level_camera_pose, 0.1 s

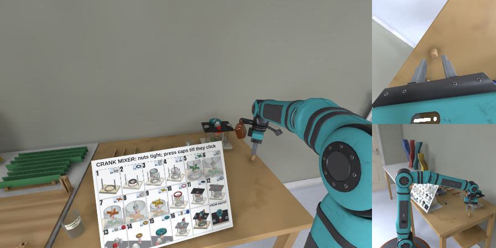R 347 518 698, 0 100 0, -44 0 -90, 38. Base. Camera 1393, 0 47 88, 100 1 0
R587630424500600500456500410038 B500500500

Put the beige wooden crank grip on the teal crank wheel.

R587631424
